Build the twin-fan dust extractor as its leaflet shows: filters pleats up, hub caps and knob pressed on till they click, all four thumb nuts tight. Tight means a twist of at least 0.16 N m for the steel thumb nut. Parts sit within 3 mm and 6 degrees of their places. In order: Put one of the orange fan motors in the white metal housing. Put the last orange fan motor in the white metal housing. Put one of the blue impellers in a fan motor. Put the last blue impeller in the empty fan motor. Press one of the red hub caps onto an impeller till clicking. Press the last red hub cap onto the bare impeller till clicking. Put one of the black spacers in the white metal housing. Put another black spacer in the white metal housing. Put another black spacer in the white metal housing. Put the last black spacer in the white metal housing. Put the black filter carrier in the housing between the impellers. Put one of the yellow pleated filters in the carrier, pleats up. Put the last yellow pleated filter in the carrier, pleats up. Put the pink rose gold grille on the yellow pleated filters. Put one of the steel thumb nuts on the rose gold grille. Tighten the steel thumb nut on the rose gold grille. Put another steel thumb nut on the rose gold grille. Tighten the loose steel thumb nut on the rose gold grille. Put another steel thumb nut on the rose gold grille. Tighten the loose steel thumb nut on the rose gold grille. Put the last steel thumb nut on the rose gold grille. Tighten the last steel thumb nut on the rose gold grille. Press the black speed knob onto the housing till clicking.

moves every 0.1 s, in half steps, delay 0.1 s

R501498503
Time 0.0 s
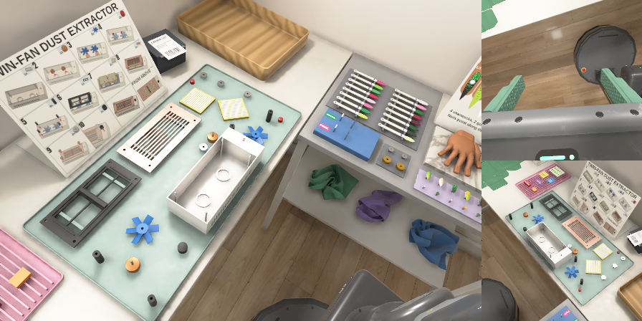C555 R485617235500600500567500574110e569525255

B503497502
R502500501 B511490508
B521481516
B531472522
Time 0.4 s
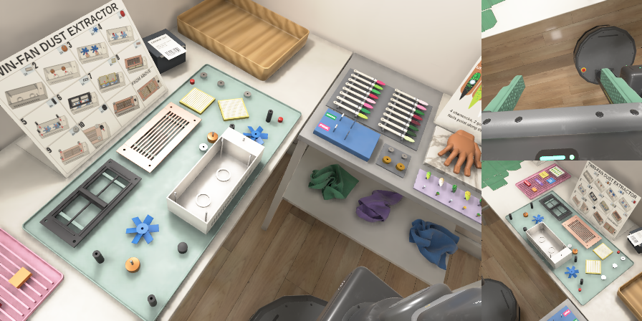C555 R485617237500600500566500575110e569525257

B538465527
B543461531
B544460533
B543462531
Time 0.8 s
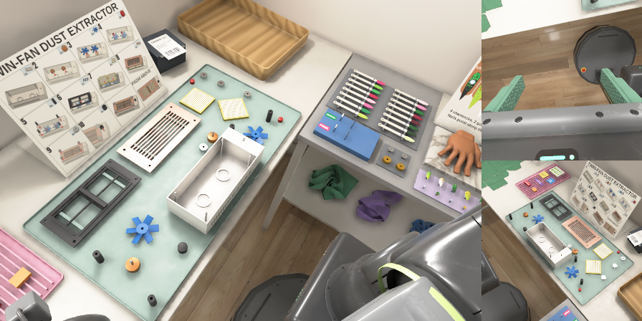C555 R484617250500600500559500580110e567525275

B538466528
B531471523
B522479517
B512489509
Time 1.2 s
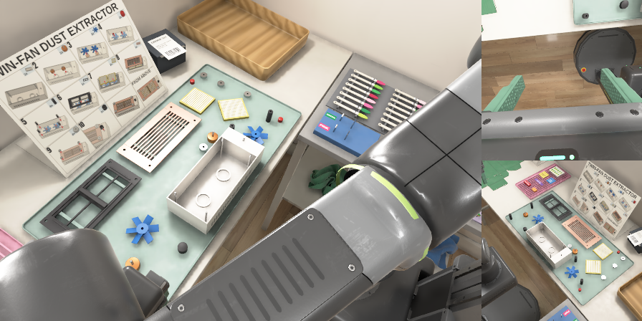C555 R482617262500600500553500585110e562525294

hold
hold
hold
hold
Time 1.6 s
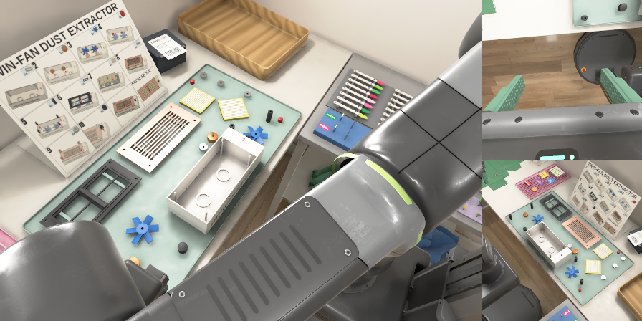C555 R482617262500600500552500585110e561525298

hold
R497514514500500500460
R493532525500500500460
R488552540500500500460
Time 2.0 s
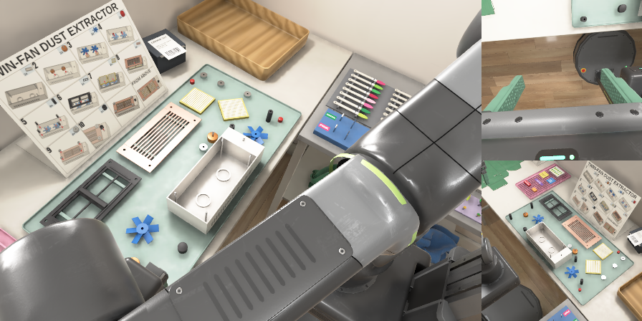C555 R482619264500600500552500585110e561525298

R484564552
R481574559
R479578560499500502460
R478580562499500502476
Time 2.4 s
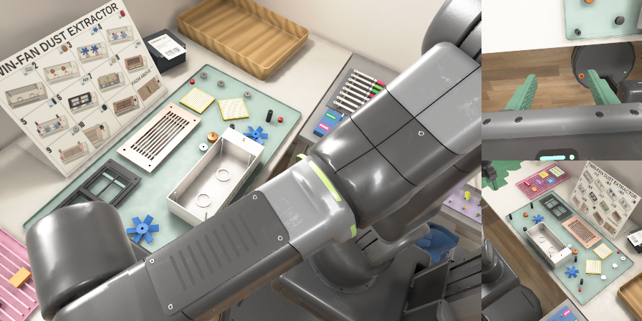C555 R478634275500600500552500585061e555527297

R480580563
R480578561
R480578561
R480578561
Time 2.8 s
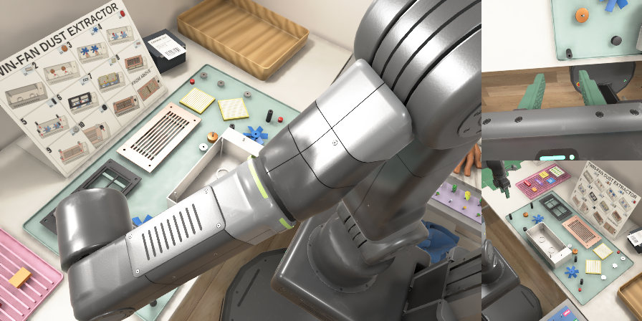C555 R473652288500600500552500585048e543531297

R480578561
R481576559
R482572555
R485562548
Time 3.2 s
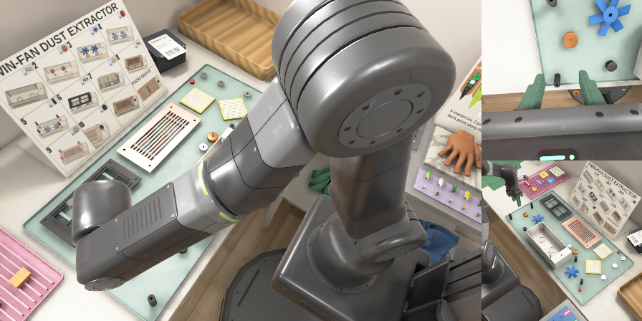C555 R468669301500600500552500585048e529538299

R488548538
R492534529
R495524520
R499512510
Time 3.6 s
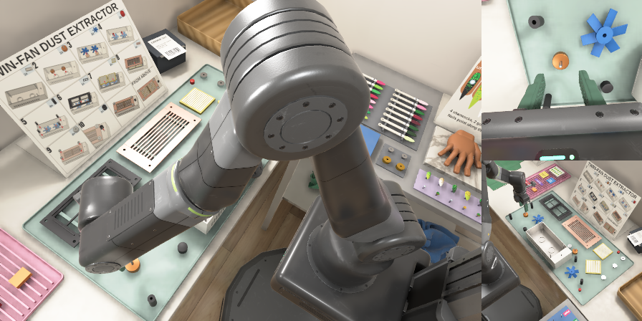C555 R465679309500600500552500585048e519544301

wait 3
R502498501
hold
R504496501
hold
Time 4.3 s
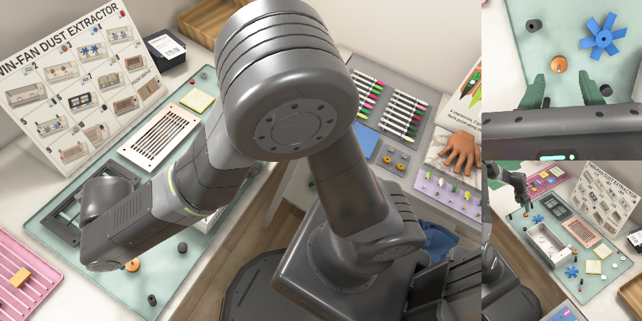C555 R465680310500600500552500585048e517545302

hold
hold
R499518497
R498540495
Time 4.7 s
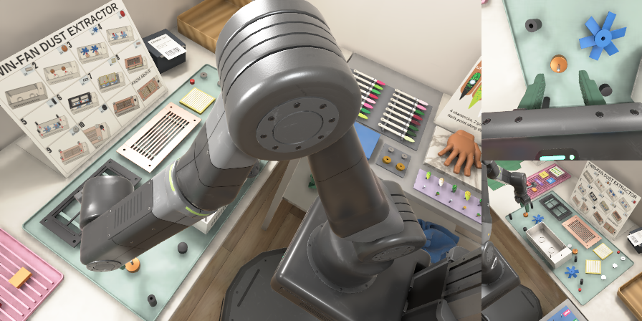C555 R465680310500600500552500585048e517545302

R498554495
R501556496
R503544499
R502530501
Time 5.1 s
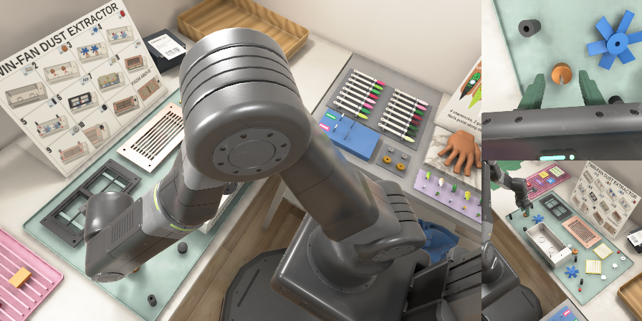C555 R465692309500600500552500585048e510552300

R502514501
hold
hold
R502498501500500500468
R502498501
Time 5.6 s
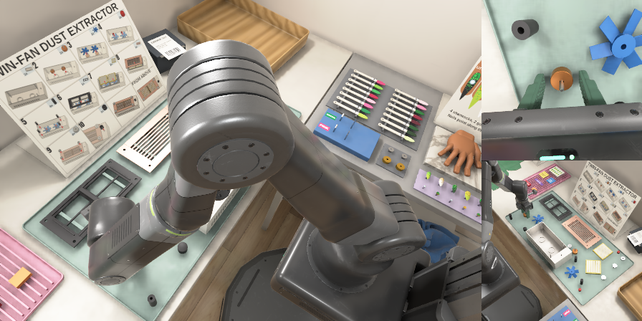C555 R465695309500600500552500585048e507554299

hold
hold
hold
hold
hold
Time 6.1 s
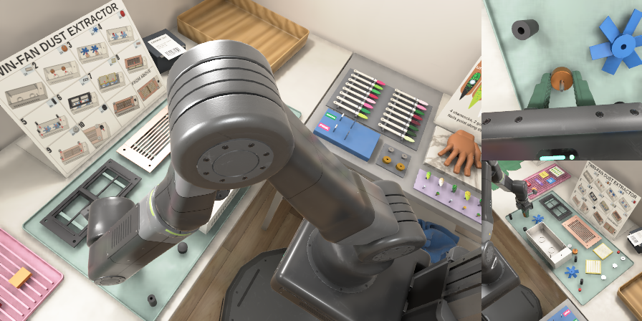C555 R465695309500600500552500585030e507554299

hold
R502476501
R505454504
R519444519
R533442537
R546440555
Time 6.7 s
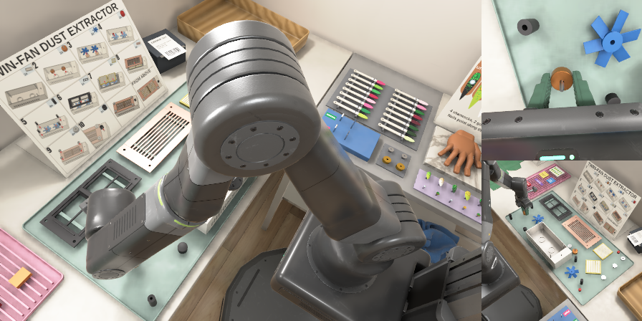C555 R466687310500600500552500585030e513549301

R556438564
R559440568
R557446567
R557462567
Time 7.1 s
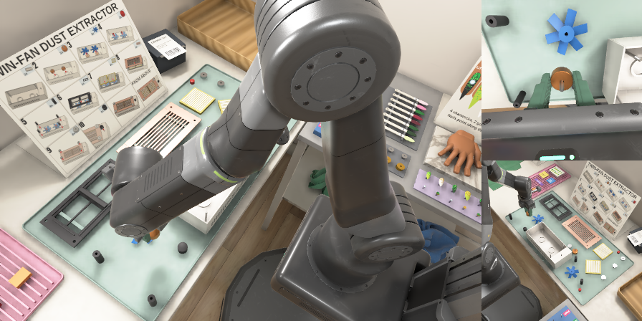C555 R477674323499600499552501585030e526538310

R557478567
R562490571
R564496576
R560502570
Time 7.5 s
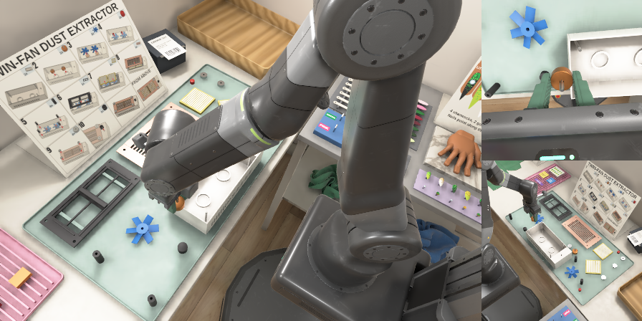C555 R490669338500600499552501585030e536533317

R551506559
R536506542
R524504528
R514502514
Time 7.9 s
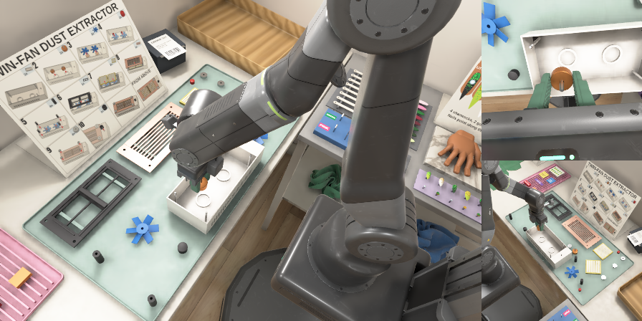C555 R500670351500600499552501585030e540532324

hold
hold
hold
hold
hold
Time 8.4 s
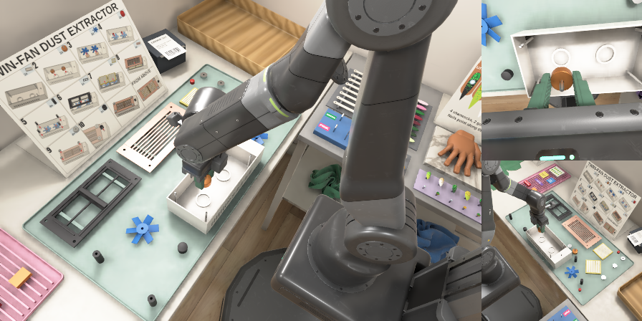C555 R502670353500600500552500585030e540532325

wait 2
R501518498
R501540498
R501562498
R501572498
R500570500
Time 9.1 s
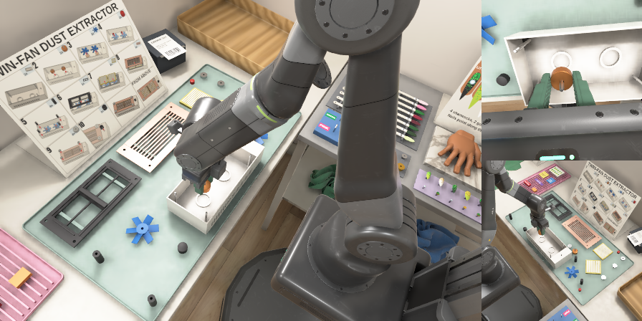C555 R502678352500600500552500585030e532536327

R502558501
R503542499
R503528499
R503512499
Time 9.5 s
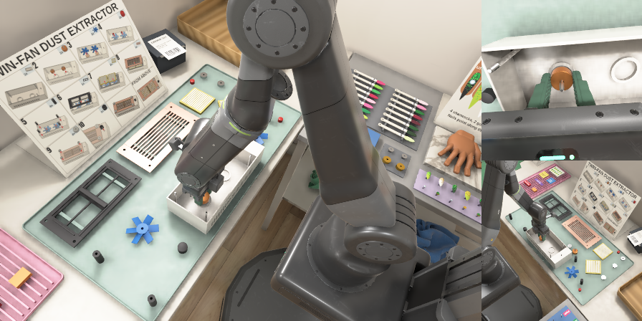C555 R502692352500600500552500585030e519545331

hold
hold
R502500501500500500510
hold
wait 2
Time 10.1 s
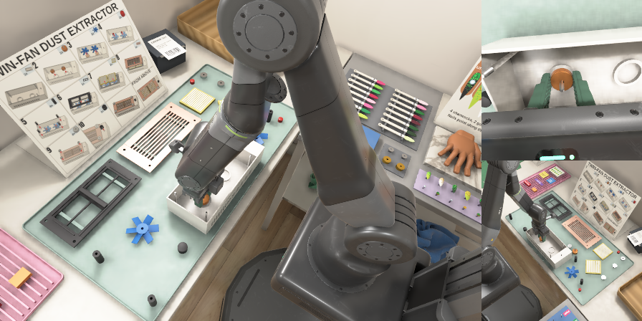C555 R502693352500600500552500585030e518546331

hold
hold
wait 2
R503480499
R503454499
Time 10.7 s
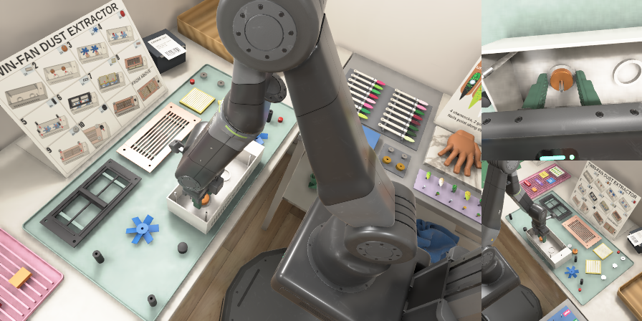C555 R502693352500600500552500585040e518546331

R501428498
R502414501500502500508
R502414507500508500500
R502428518500514500500
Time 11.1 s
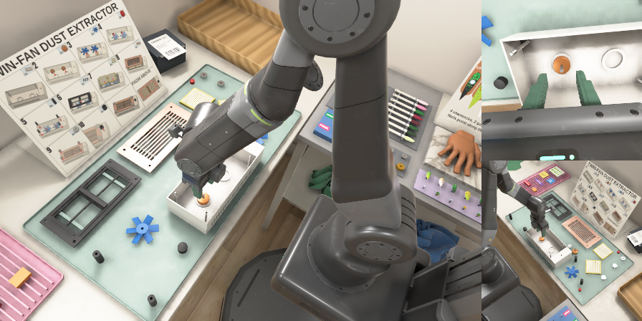C555 R502677352500600500553500585040e531537327

R503452546500522500500
R506472572500526500500
R507488594499528497500
R507498605501530498500
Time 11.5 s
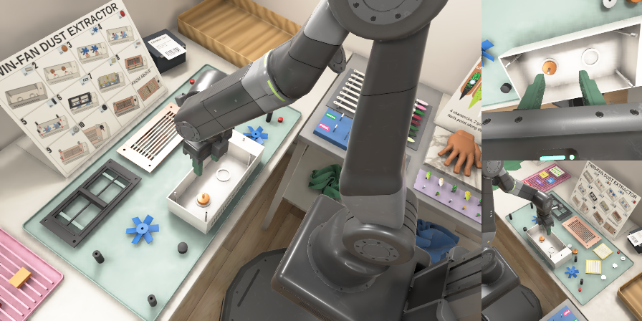C555 R503668364500600500567500575048e542532329

R508502609500530500500
R509500607502528501500
R509500605503528499500
R507502600503528499500
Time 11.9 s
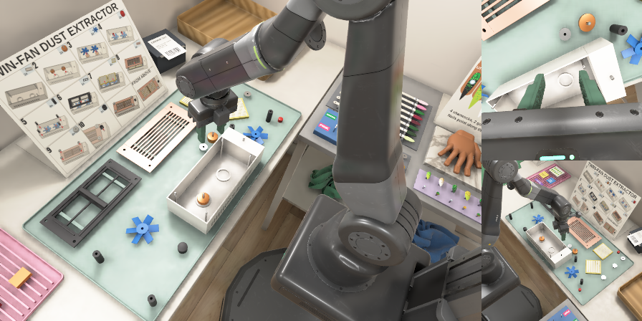C555 R505668388500600499581500558048e540535342

R505514587502530501500
R506528566500528500500
R504544537500520500500
R502554513502512501500
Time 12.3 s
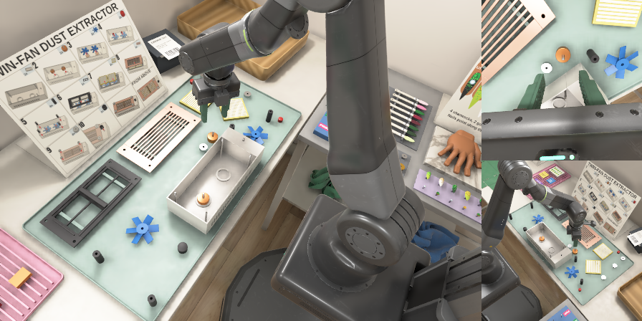C555 R506672405500600499592500540048e537541354

R502548501
R501536498502502501500
R501518498
hold
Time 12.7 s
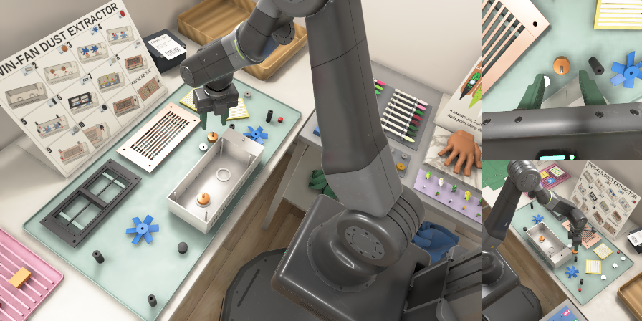C555 R506682406500600500593500536048e532547359

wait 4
R501498498
hold
hold
R501516496
R501534496
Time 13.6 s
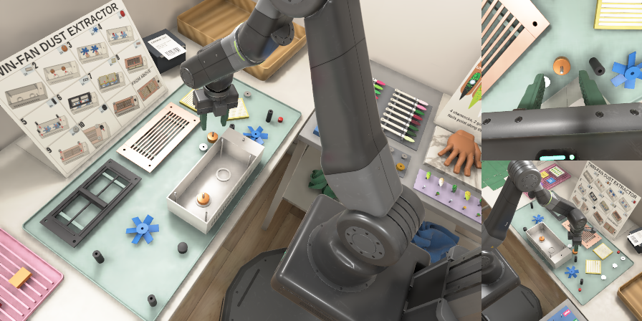C555 R506682406500600500593500536048e532547360

R501546496
R501548496
R501538496
R501526498
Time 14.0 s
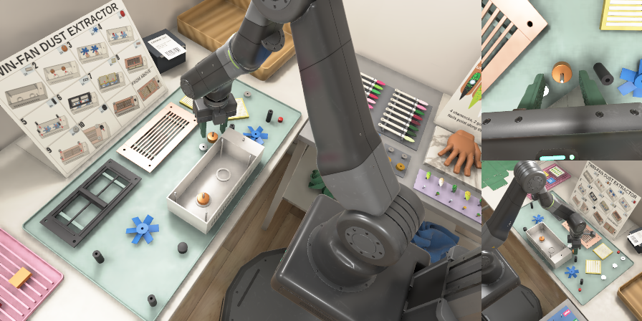C555 R506691405500600500593500536048e527553363

hold
hold
R501498498500500500468
hold
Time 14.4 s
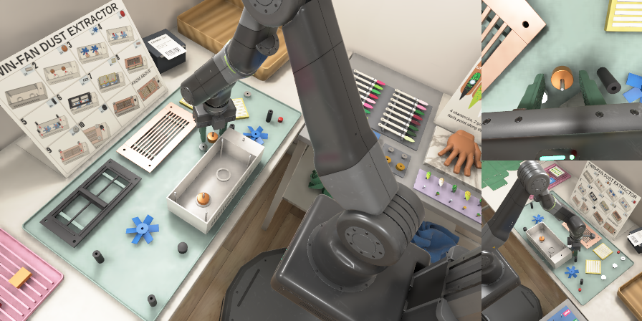C555 R506695405500600500593500536048e526555365

hold
hold
hold
hold
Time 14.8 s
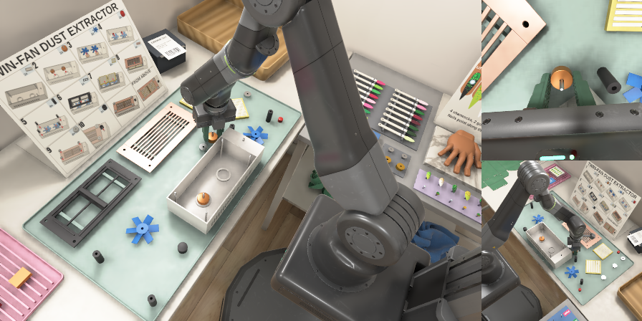C555 R506695405500600500593500536030e526555365

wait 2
R502480501
R500458500
R501432498
R501416496
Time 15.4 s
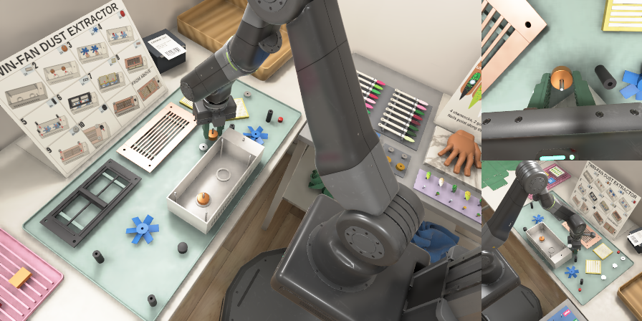C555 R506691406500600500593500536030e528552363

R501410498
R501416496
R507434481
R512452460
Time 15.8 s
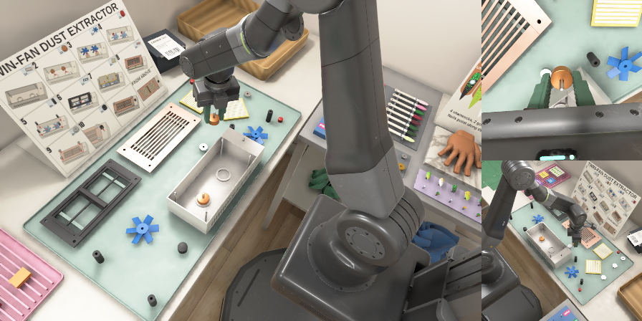C555 R506672405500600500593500536030e537542355

R518476436
R522496421
R523508413
R525512413
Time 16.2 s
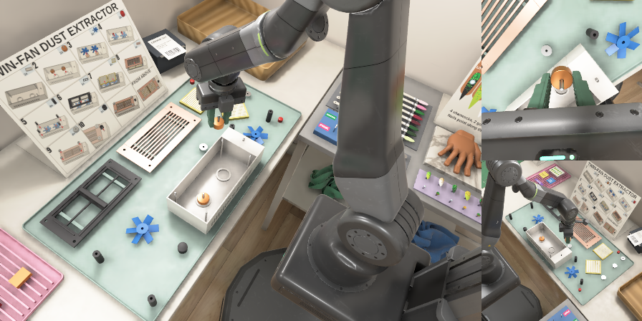C555 R509667393500600500593500536030e542536345

R523510423
R518508438
R514506454
R511504468
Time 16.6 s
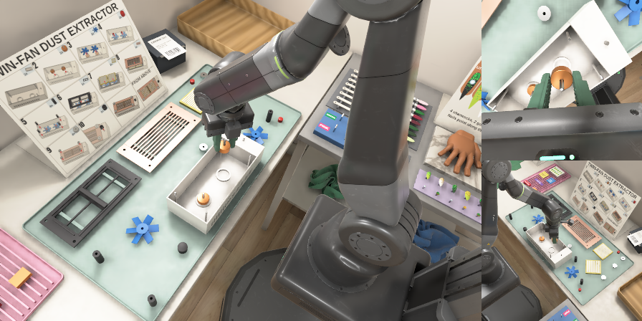C555 R513669376500600500593500536030e544532337

R506502483
hold
hold
hold
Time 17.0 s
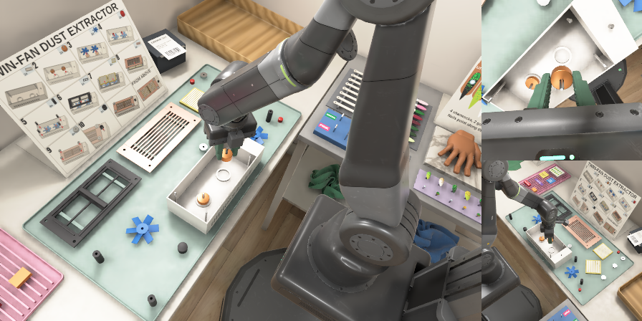C555 R515670372500600500593500536030e545532335

hold
R502518501
R502540501
R500560500
R501572498
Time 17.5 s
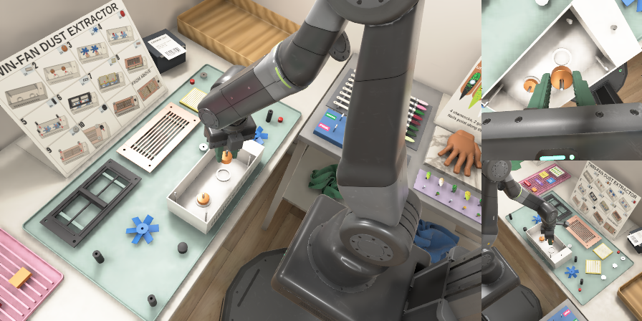C555 R515674372500600500593500536030e541534338

R501570498
R500558500
R502542501
R503528499
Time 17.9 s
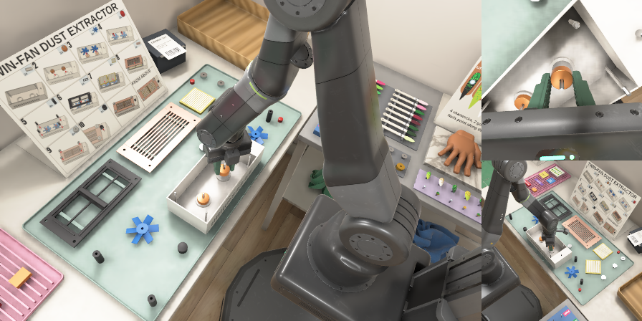C555 R515689372500600500593500536030e528543345

R503512499
R501502498
hold
hold
